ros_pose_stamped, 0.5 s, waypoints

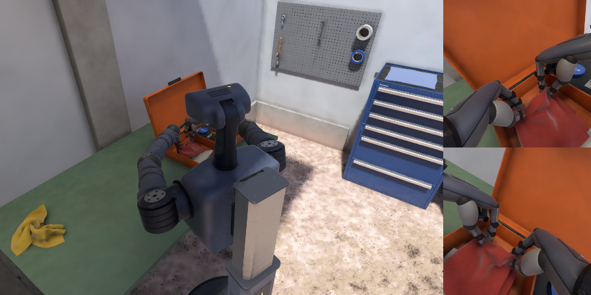R 735 -257 868, -9 26 -96, 88 48 5, 0, tips 14 35 125, 24 49 125, 7 51 126, -10 43 56, -22 42 51. L 706 -173 868, 3 -37 -93, -100 -7 -1, 0, tips 16 -36 126, 24 -52 126, 7 -51 127, -10 -43 56, -22 -42 51. Base. Camera -513 429 1803, 66 -48 -58, -59 -81 1
right_pose: {position: {x: 0.7353, y: -0.2572, z: 0.8685}, orientation: {x: -0.502, y: -0.853, z: -0.090, w: 0.107}}
right_gripper: {position: 0.0003}
right_thumb: {thumb_x: 0.0139, thumb_y: 0.0346, thumb_z: 0.1252}
right_index: {index_x: 0.0240, index_y: 0.0487, index_z: 0.1252}
right_middle: {middle_x: 0.0069, middle_y: 0.0511, middle_z: 0.1263}
right_ring: {ring_x: -0.0100, ring_y: 0.0434, ring_z: 0.0557}
right_little: {little_x: -0.0217, little_y: 0.0420, little_z: 0.0509}
left_pose: {position: {x: 0.7063, y: -0.1728, z: 0.8677}, orientation: {x: 0.716, y: -0.671, z: 0.141, w: 0.127}}
left_gripper: {position: 0.0005}
left_thumb: {thumb_x: 0.0165, thumb_y: -0.0359, thumb_z: 0.1259}
left_index: {index_x: 0.0239, index_y: -0.0521, index_z: 0.1258}
left_middle: {middle_x: 0.0072, middle_y: -0.0507, middle_z: 0.1274}
left_ring: {ring_x: -0.0103, ring_y: -0.0429, ring_z: 0.0559}
left_little: {little_x: -0.0219, little_y: -0.0417, little_z: 0.0509}
base: {forward: 0.0000, left: 0.0000, turn_left: 0.000}

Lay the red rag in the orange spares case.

right_pose: {position: {x: 0.7353, y: -0.2574, z: 0.8688}, orientation: {x: -0.502, y: -0.854, z: -0.090, w: 0.107}}
right_gripper: {position: 0.0005}
right_thumb: {thumb_x: 0.0156, thumb_y: 0.0491, thumb_z: 0.1214}
right_index: {index_x: 0.0219, index_y: 0.0426, index_z: 0.1232}
right_middle: {middle_x: 0.0060, middle_y: 0.0450, middle_z: 0.1230}
right_ring: {ring_x: -0.0101, ring_y: 0.0437, ring_z: 0.0555}
right_little: {little_x: -0.0210, little_y: 0.0412, little_z: 0.0518}
left_pose: {position: {x: 0.7083, y: -0.1740, z: 0.8678}, orientation: {x: 0.702, y: -0.682, z: 0.190, w: 0.074}}
left_gripper: {position: 0.0262}
left_thumb: {thumb_x: 0.0151, thumb_y: -0.0266, thumb_z: 0.1244}
left_index: {index_x: 0.0240, index_y: -0.0668, index_z: 0.1253}
left_middle: {middle_x: 0.0063, middle_y: -0.0670, middle_z: 0.1257}
left_ring: {ring_x: -0.0103, ring_y: -0.0408, ring_z: 0.0632}
left_little: {little_x: -0.0210, little_y: -0.0397, little_z: 0.0584}
